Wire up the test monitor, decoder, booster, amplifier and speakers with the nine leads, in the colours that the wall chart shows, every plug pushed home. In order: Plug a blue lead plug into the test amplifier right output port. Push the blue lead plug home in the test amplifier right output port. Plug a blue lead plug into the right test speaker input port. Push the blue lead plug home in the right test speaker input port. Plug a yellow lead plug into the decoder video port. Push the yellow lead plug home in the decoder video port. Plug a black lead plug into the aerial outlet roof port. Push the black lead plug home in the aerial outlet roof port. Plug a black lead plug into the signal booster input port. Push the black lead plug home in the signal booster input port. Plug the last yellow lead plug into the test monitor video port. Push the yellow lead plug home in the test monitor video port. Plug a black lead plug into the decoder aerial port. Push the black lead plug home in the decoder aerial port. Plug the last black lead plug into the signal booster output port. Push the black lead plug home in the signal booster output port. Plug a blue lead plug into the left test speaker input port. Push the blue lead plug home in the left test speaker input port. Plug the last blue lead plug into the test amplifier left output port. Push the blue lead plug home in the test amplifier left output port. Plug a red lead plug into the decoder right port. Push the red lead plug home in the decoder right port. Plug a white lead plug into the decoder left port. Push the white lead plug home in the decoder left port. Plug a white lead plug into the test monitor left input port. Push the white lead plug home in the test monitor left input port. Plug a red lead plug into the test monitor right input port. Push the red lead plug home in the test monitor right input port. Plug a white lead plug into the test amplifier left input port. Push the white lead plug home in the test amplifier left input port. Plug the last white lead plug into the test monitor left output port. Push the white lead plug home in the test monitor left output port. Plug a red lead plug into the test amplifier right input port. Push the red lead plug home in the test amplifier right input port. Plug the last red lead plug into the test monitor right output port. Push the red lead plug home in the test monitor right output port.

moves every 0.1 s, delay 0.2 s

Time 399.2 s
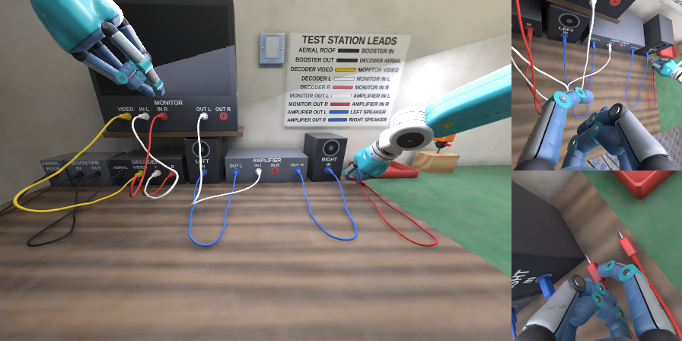C520 R582546373493576564508565424000t500518596i510500622m500484568r490500622e617471283 L462493325540575553546434559000t500482596i515500623m500517567r485500623e377446263 E500520

R481464468
R474469468500501500500
R468474470500501500500
R461483475499502500500
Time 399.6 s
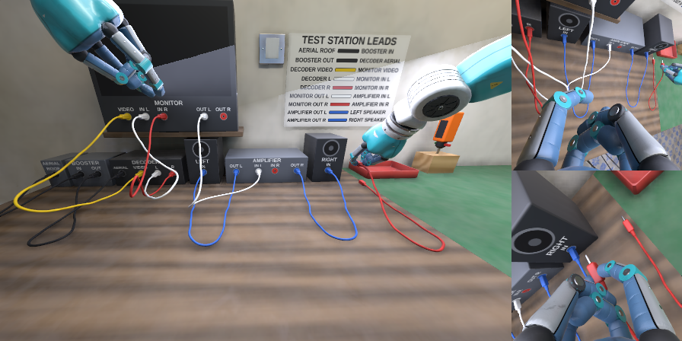C520 R574531360494576565507565424000t500518596i510500622m500484567r490500622e622460277 L462493325540575553546434559000t500483596i515500623m500516568r485500623e377446263 E500520

R454490481e480495514
R450497487e470497520
R449501492500501500500
R450505494
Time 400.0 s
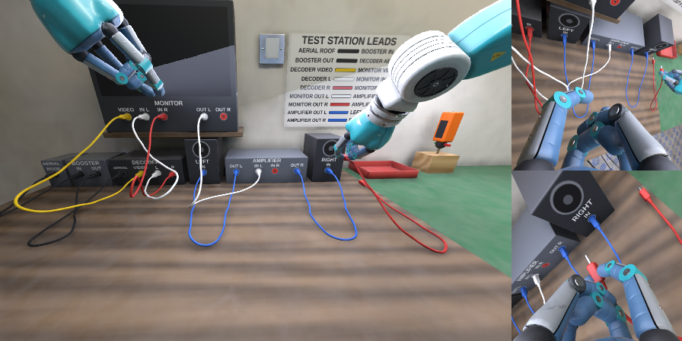C520 R555527351495576564506564424000t500518596i510500622m500484568r490500622e615457282 L462493325540575553546434559000t500482596i515500623m500516568r485500623e377446263 E500520

R450506496500501500500
R453510505500501500500e457511519
R458516515e455515517
R466521525501501500500
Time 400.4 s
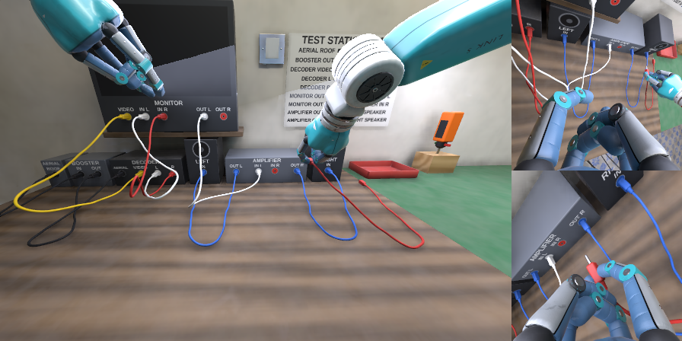C520 R534531351496577564504564423000t500518596i510500622m500484567r490500622e598461291 L462493325540575553546434559000t500483596i515500623m500516568r485500623e377446263 E500520

R475525531
R484524530500501500500
R491520526
R496515520
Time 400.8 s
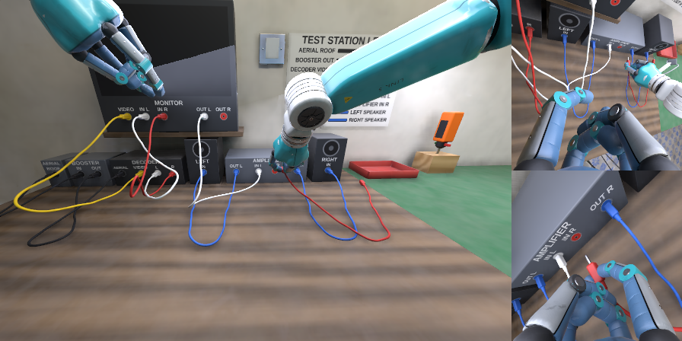C520 R523541363497577564503564423000t500518596i510500622m500484568r490500622e582472296 L462493325540575553546434559000t500482596i515500623m500516568r485500623e377446263 E500520

R499511514
R500505507
hold
hold
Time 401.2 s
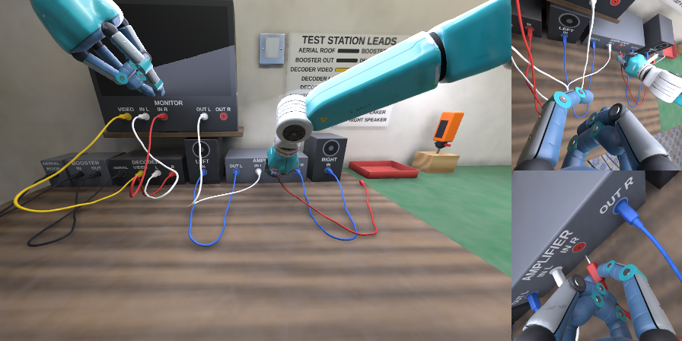C520 R521547370497577564503564423000t500518596i510500622m500484568r490500622e577477296 L462493325540575553546434559000t500482596i515500623m500517567r485500623e377446263 E500520

hold
hold
R500498502501498500500
R500499504501496500500
R500499504500496500500
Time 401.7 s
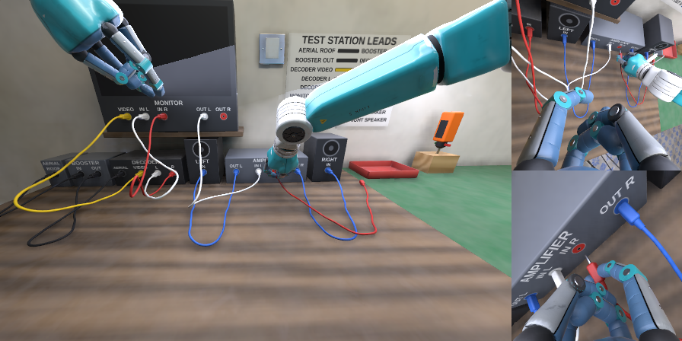C520 R521546370496576564504565424000t500518596i510500622m500484568r490500622e577478296 L462493325540575553546434559000t500482596i515500623m500516568r485500623e377446263 E500520

R499499504500497500500
R499498505501498500500
R500498505
R500498505
